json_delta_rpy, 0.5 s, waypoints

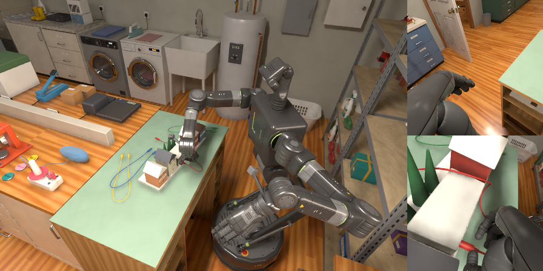R 443 -47 913, 34 -2 -94, -61 -77 -20, 9, tips 18 29 106, 18 64 108, 7 43 69, -10 42 59, -22 41 54. L 328 471 1132, 21 -35 -91, -86 -50 0, 96, tips 15 12 123, 21 -106 124, 4 -106 125, -13 -107 122, -28 -104 102. Base. Camera 488 897 1865, -12 -77 -63, -99 14 2

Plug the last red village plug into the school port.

{"right": {"position": {"x": -40.7, "y": 23.5, "z": 76.5}, "rotation": {"roll": -4.5, "pitch": 0.0, "yaw": 0.1}, "grip": 0.09, "thumb": {"thumb_x": 0.0, "thumb_y": 1.0, "thumb_z": 0.0}, "index": {"index_x": 0.1, "index_y": 0.6, "index_z": 0.3}, "middle": {"middle_x": -1.0, "middle_y": 0.0, "middle_z": 5.0}, "ring": {"ring_x": 0.3, "ring_y": -2.4, "ring_z": 5.8}, "little": {"little_x": 1.6, "little_y": -1.9, "little_z": 5.6}}, "left": {"position": {"x": -0.2, "y": 0.2, "z": -0.1}}, "base": {"forward": 0.1, "left": -0.1, "turn_left": 0.0}}
